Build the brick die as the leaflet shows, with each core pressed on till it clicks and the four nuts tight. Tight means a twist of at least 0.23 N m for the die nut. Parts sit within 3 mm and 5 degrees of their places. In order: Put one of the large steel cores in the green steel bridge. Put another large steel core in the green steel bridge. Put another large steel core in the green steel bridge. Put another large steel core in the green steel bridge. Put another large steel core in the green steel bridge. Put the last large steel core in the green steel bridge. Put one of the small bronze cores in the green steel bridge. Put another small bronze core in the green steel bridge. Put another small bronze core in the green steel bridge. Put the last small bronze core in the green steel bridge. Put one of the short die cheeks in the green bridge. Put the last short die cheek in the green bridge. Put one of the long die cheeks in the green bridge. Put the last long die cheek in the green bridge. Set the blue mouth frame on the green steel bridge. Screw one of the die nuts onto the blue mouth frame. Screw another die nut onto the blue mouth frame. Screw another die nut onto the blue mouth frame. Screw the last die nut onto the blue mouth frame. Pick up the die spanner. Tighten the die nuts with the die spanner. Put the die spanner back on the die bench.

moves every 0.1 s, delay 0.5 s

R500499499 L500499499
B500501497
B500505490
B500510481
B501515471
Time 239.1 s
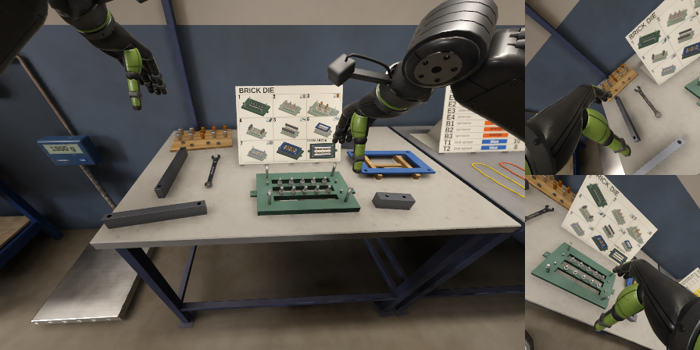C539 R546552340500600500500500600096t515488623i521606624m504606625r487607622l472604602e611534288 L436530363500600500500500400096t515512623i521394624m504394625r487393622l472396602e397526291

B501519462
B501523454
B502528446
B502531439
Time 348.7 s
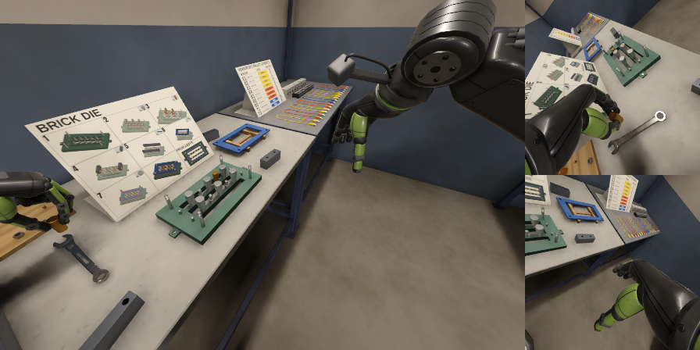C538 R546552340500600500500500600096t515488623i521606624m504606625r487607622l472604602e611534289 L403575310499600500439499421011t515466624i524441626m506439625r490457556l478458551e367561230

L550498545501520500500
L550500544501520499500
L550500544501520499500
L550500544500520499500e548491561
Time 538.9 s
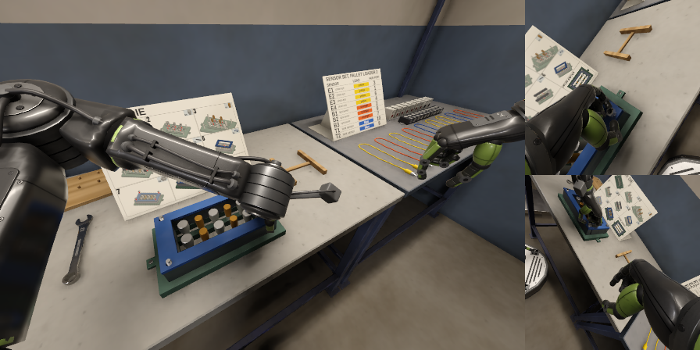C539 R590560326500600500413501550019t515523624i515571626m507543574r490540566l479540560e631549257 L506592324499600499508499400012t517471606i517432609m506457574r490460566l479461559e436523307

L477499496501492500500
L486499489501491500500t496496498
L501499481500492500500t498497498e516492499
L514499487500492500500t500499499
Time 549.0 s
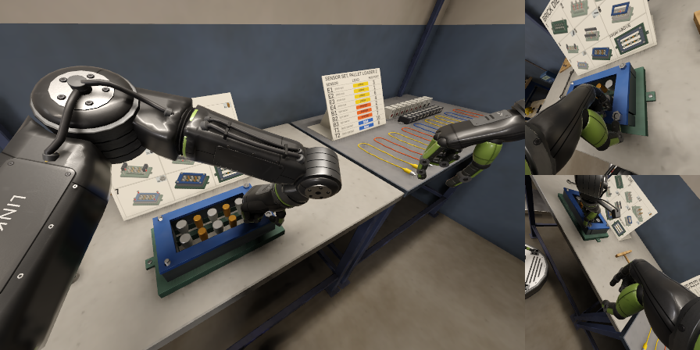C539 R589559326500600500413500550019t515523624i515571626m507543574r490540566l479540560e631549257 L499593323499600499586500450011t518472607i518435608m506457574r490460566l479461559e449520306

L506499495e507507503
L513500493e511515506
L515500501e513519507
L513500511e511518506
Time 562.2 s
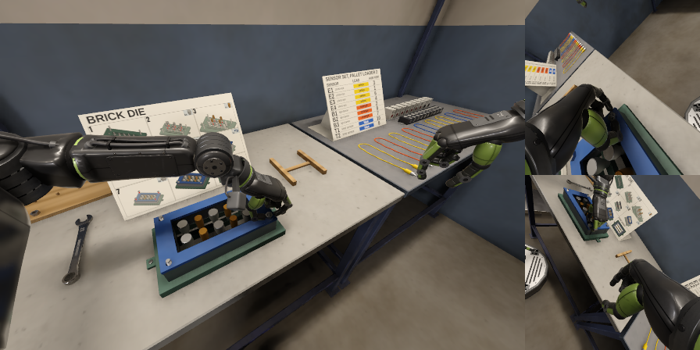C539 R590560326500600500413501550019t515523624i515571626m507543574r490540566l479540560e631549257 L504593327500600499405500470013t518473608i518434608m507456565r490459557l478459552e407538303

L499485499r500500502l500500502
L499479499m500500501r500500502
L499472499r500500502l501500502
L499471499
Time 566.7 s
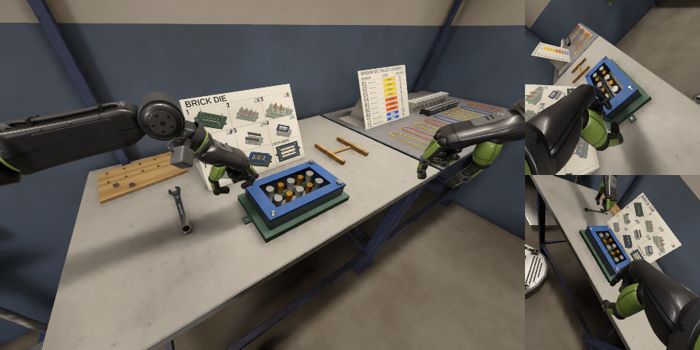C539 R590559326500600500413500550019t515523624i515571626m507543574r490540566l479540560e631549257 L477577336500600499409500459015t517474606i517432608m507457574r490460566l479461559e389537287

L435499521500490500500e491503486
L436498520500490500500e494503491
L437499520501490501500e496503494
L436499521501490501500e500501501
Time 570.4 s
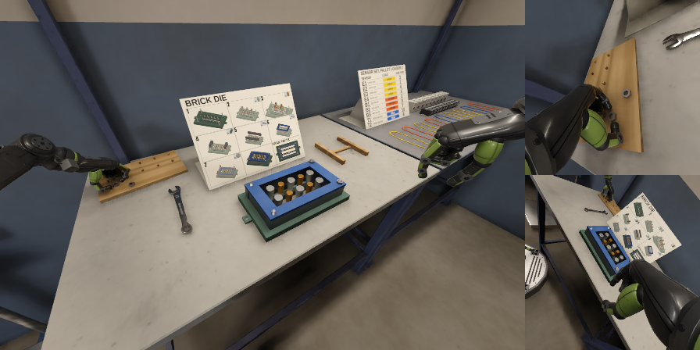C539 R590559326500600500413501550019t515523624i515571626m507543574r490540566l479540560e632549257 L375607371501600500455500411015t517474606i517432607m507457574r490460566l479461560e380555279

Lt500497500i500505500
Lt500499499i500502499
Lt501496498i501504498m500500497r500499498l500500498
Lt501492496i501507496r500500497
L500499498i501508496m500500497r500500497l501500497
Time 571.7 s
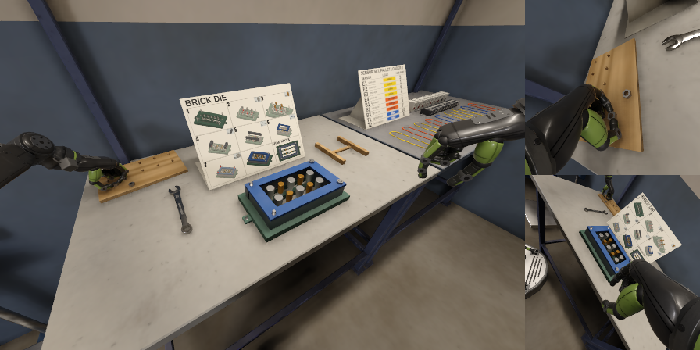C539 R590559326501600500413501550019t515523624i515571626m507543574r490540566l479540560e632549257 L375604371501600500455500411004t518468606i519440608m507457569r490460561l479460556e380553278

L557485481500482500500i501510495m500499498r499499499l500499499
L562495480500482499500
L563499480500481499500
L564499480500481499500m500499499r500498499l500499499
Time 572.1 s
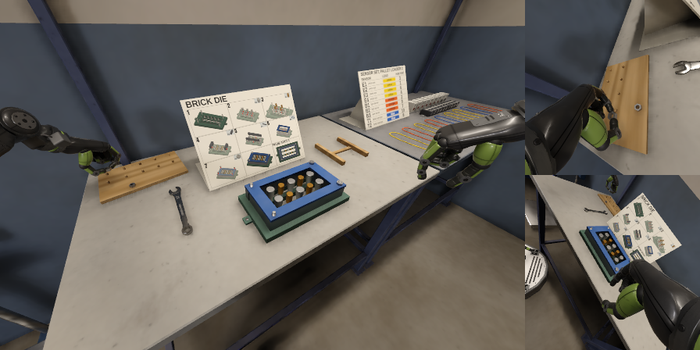C539 R590559326501600500413501550019t515523624i515571626m507543574r490540566l479540560e632549257 L381585369500600500472500404004t518468606i519440608m507457565r490459558l479460553e376545271

L565498479499482499500e515484522
L564498479499481499500e522479529
L563499479500481500500e529478534
L563500479500482500500e537478538
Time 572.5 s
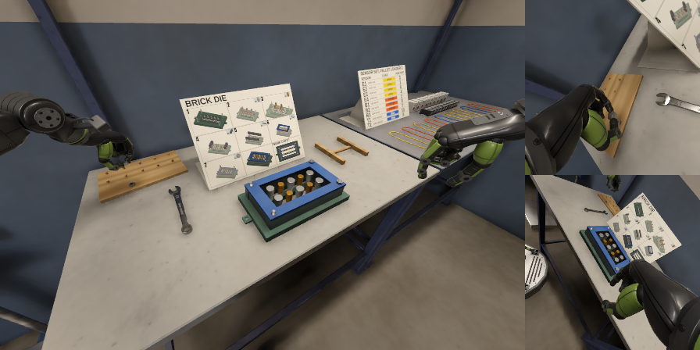C539 R590559326500600500413501550019t515523624i515571626m507543574r490540566l479540560e632549257 L406579361499600500499500400005t518468606i518440608m507456563r490459557l478459552e375541268

L562499479499482499500e546478540
L562499479499481499500e553479539
L562500479500481499500e560482536
L562499479500481499500e566483531
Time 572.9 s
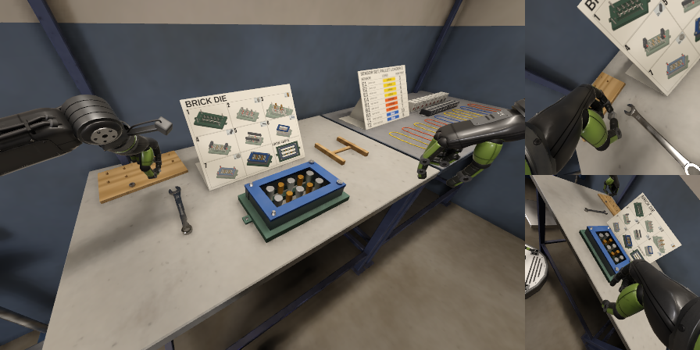C539 R590559326500600500413501550019t515523624i515571626m507543574r490540566l479540560e632549257 L434579352499600500528500404005t518468606i518440608m507455563r490457556l478458551e384533280

L563499478499482499500e573473520
L562499478499482500500e578470510
L561500479500481500500e576484506
L556505480500483499500e567505508
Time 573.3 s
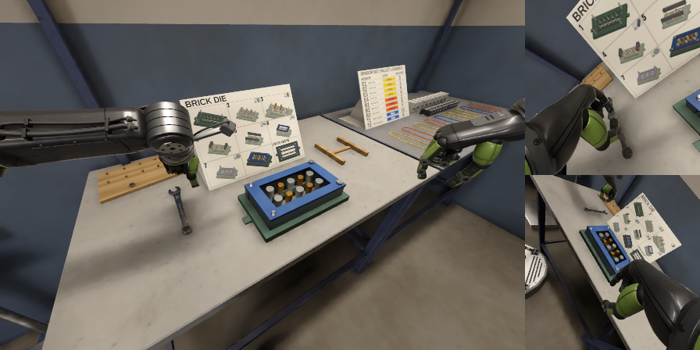C539 R590559326501600500413501550019t515523624i515571626m507543574r490540566l479540560e631549257 L461579343499600500553500415005t518468606i518440608m507455563r490457556l478458551e406524296

L546514484500486499500e553522511
L531520489500489499500e537529512
L515521494e519526510
L503515497e506518507
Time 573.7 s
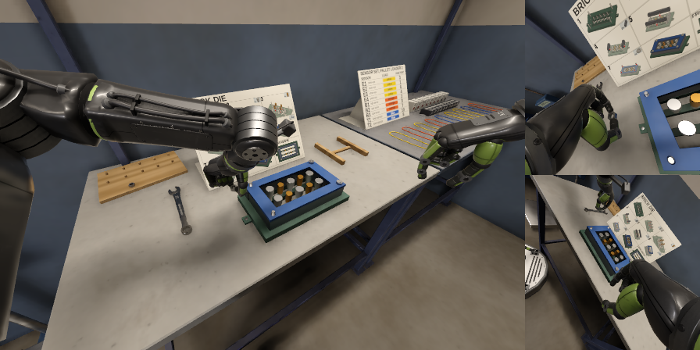C539 R590559326500600500413501550019t515523624i515571626m507543574r490540566l479540560e631549257 L488580334499600499575501434005t518468606i518440608m507455563r490457556l478458551e439514303

L499507498
hold
hold
hold
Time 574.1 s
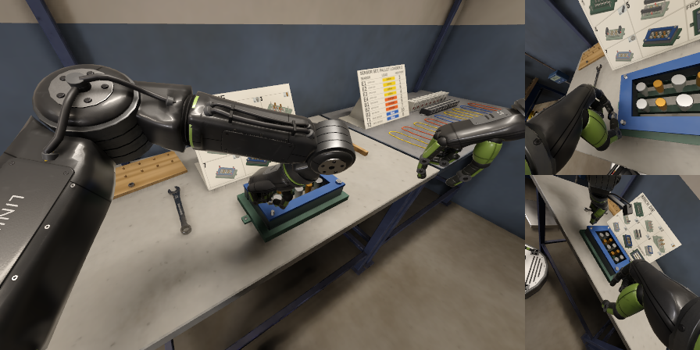C539 R589559326500600500413501550019t515523624i515571626m507543574r490540566l479540560e630549257 L506586329499600499586500450005t518468606i518440608m507455563r490457556l478458551e454524307

hold
hold
L497499499
hold
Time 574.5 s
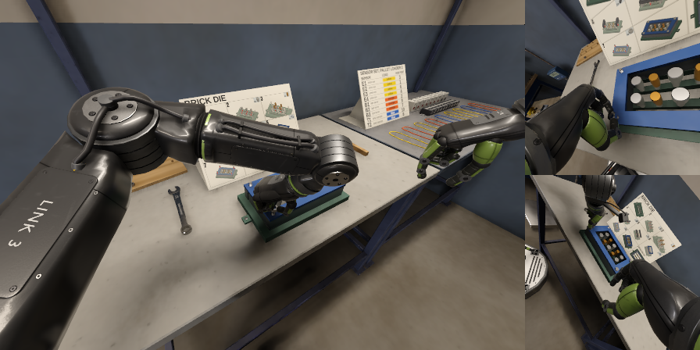C539 R589559326500600500413501550019t515523624i515571626m507543574r490540566l479540560e631549257 L507589328500600500586500450005t518468606i518440608m507455563r490457556l478458551e455526308

hold
hold
L499501499500500501500
L499503500501500501500t499492496
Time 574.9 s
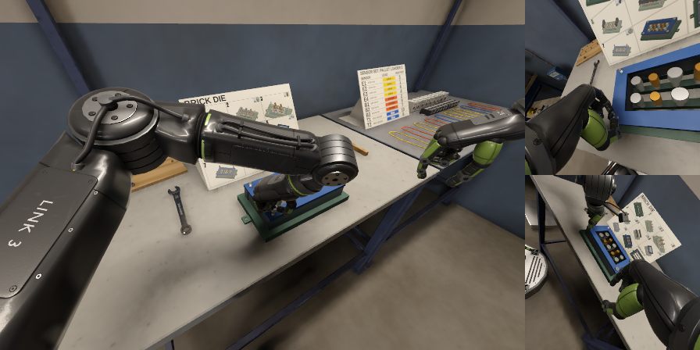C539 R589559326500600500413500550019t515523624i515571626m507543574r490540566l479540560e631549257 L506589328500600499586500449005t518468606i518440608m507455563r490457556l478458551e454526308

L499504500
L498503499
L498502499500503500500
L499501499500509500500e496505503
L499501499500524500500e487495500
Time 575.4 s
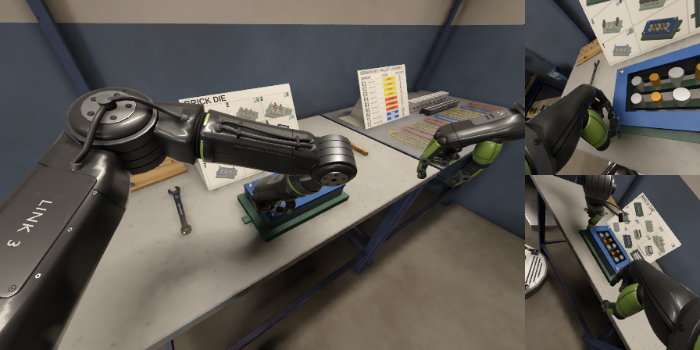C539 R589559326500600500413501550019t515523624i515571626m507543574r490540566l479540560e631549257 L506590328499600500586501449005t518468606i518440608m507455563r490457556l478458551e455527308

L499501500500540500500e476484496
L498501500500550500500
L498501500500554500500e455496497
L499501500500556500500
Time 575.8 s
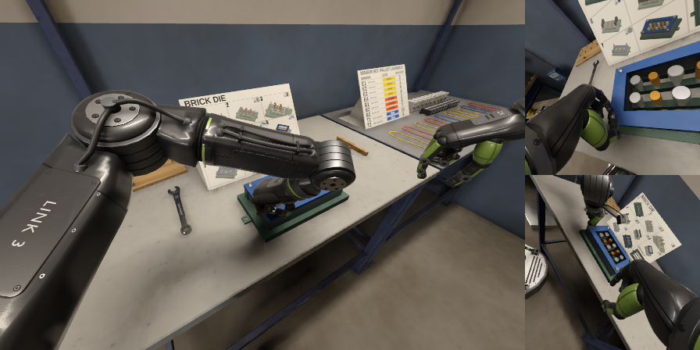C539 R589559326500600500413500550019t515523624i515571626m507543574r490540566l479540560e631549257 L506591329498600500584502446005t517468606i518440608m507455563r490457556l478458551e453528309

L499501500500555500500e448509495
L499501500500555500500
L499500500500552500500
L499500500500533499500
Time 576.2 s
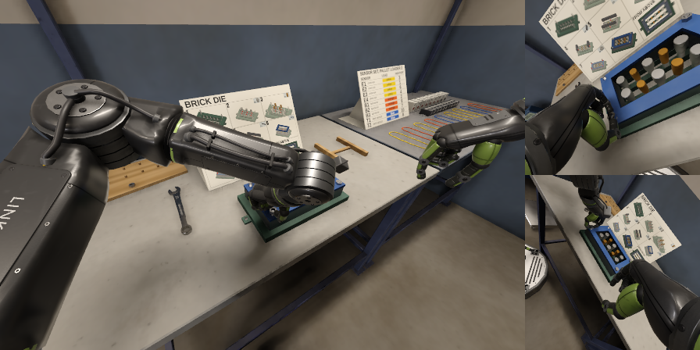C538 R589559326500600500413500550019t515523624i515571626m507543574r490540566l479540560e631549257 L506592329499600501538501407005t517468606i518440608m507455563r490457556l478458551e439524308

L499500500500512499500
hold
hold
L504500496500500500500t500493497i502508496e507495501
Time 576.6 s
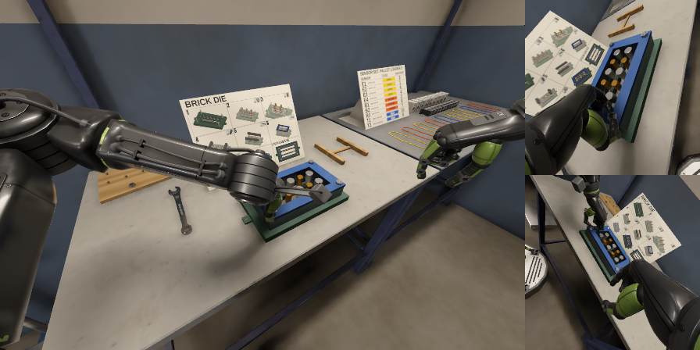C539 R589559326500600500413500550019t515523624i515571626m507543574r490540566l479540560e631549257 L506592329500600500458500409005t517468606i518440608m507455563r490457556l478458551e418529305

L509500493499499501500t500497499i501503499
L513500495499497501500t501501500i500499500
L512499500500494500500t502503500i499497500
L499498507500492500500t500506501i498493501m500500501
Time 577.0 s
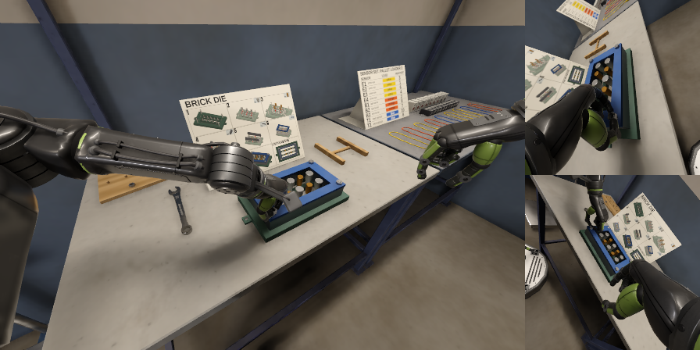C539 R590559326500600500413500550019t515523624i515571626m507543574r490540566l479540560e631549257 L506592329501600500441501419005t517468606i518440608m507455563r490457556l478458551e415531304

L486498512500492500500t500504500i499495500m500501505r500501502l500500503
L479499513500492500500m500501506r500502506l500501503
L478499511501491500500m500500506
L480499501501491500500t494497498m500501504r500501504l500500502
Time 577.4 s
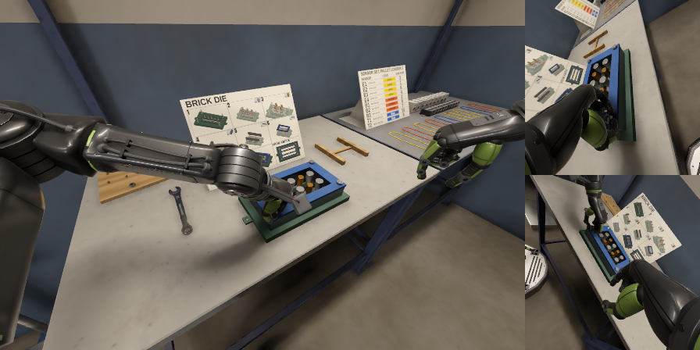C539 R590559326500600500413501550019t515523624i515571626m507543574r490540566l479540560e631549257 L510592328500600500444499417005t517467606i519441607m507455563r490457556l478458551e421529306

L488500487500492500500t496497498r500500502l500500502
L502500481500492500500t499499500m500501502r500500502
L514499484500492501500t501500500m500500503r500500502l500500502e524490505
L519499487500492501500r500500502e530490506
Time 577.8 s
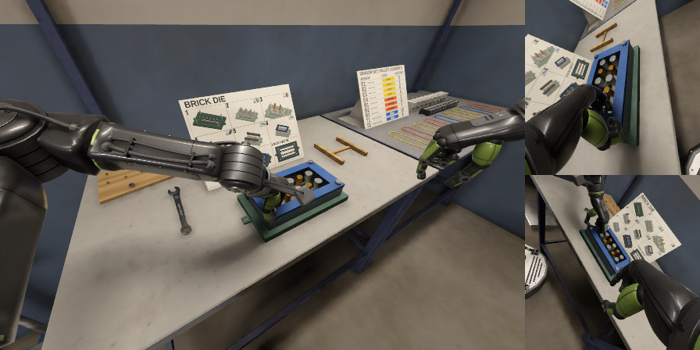C538 R589559326500600500413500550019t515523624i515571626m507543574r490540566l479540560e631549258 L505592332499600499454499411015t521475608i517435608m507456568r490459560l478459554e417529305

L520499490500493500500t501500500e529494506
L515499503500493500500i501505498r500501501l501500501e523499505
L506499517500492500500r500501501l501502502e514502504
L493500517499491500500l501501501e502502501
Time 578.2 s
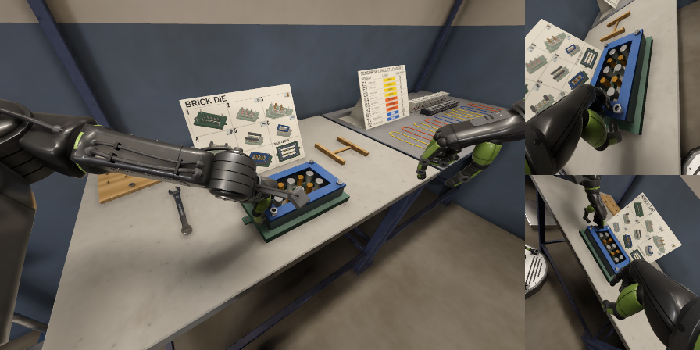C539 R590559326500600500413501550019t515523624i515571626m507543574r490540566l479540560e631549257 L504592327500600500466500406011t516472606i517433608m507457571r490459563l478459556e421526305

L482499510500492500500i500500501r500500501l500501501e492500498
L477499506501492500500l500500501e487499497
L476499504501492500500e487498496
L482499494500492500500t495497499
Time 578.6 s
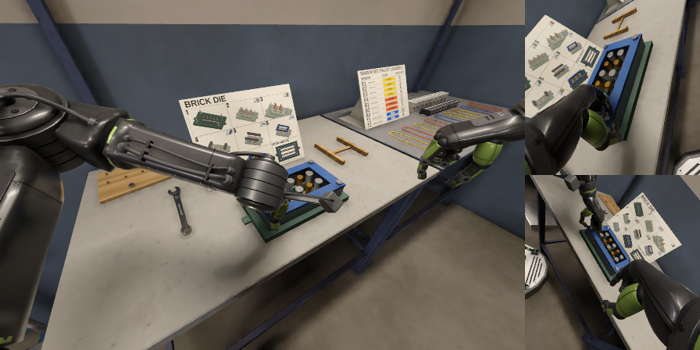C539 R589559326500600500413500550019t515523624i515571626m507543574r490540566l479540560e631549257 L510592328499600500478500402011t517472606i517435607m507457573r490460565l478459557e430525307

L494500483500492499500t497497498
L509499483500492500500t500499500m499500501
L519499490500492501500t501500500
L522499495500492501500
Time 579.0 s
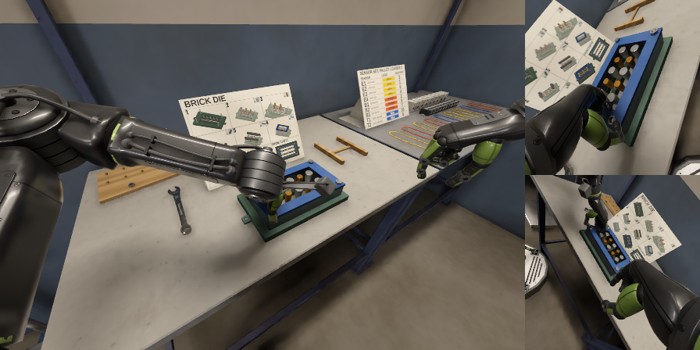C538 R589559326500600500413500550019t515523624i515571626m507543574r490540566l479540560e631549258 L504592331499600500490499400014t520474608i518435608m507457573r490460566l478461559e425525306

L521500498500492500500i500503498
L512499508500492500500i501505497
L499499518500492500500
L486500514500492499500i500501500e495498499
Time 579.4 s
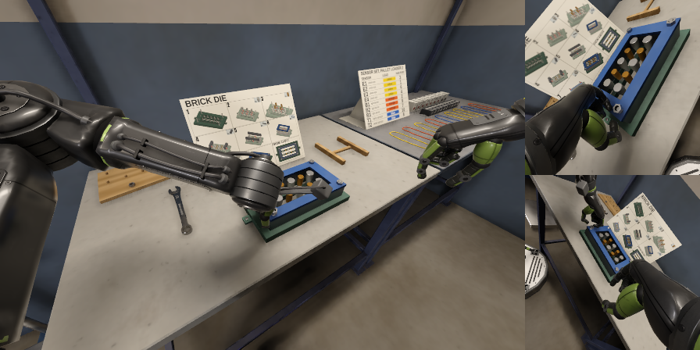C539 R590559326500600500413501550019t515523624i515571626m507543574r490540566l479540560e631549257 L504592326499600500503500400011t517471606i517433609m506457574r490460566l478460559e432523306

L479500504500492499500i500500501e489497498
L477498497500493500500e487498498
L476499495500492501500t497498499e488498498
L486499489501491500500
